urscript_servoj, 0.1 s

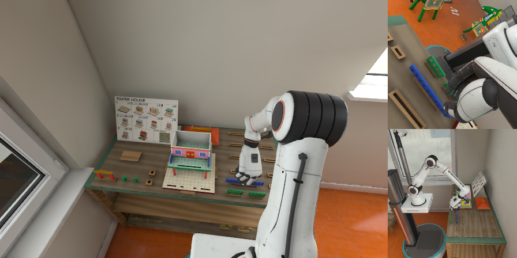R joints 5 32 106 -23 84 130, 487 -31 853, 10 26 -96, -96 -24 -17, 15, tips 21 48 176, 34 84 178, 9 84 178, -14 57 93, -30 56 84. Torso joints 545. Base. Camera 24 165 1615, 71 8 -70, 11 -99 0
servoj([0.0881, 0.5625, 1.8550, -0.4078, 1.4744, 2.2731])
rq_move(227)
set_thumb([0.021, 0.048, 0.176])
set_index([0.034, 0.084, 0.178])
set_middle([0.009, 0.084, 0.178])
set_ring([-0.014, 0.057, 0.093])
set_little([-0.030, 0.056, 0.084])
set_torso([0.545])
set_base([0.000, 0.000, 0.0000])

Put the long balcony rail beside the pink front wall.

servoj([0.2061, 0.5877, 1.8705, -0.2842, 1.4123, 2.2907])
set_thumb([0.021, 0.049, 0.177])
set_index([0.034, 0.084, 0.177])
set_base([0.000, 0.000, -0.0003])
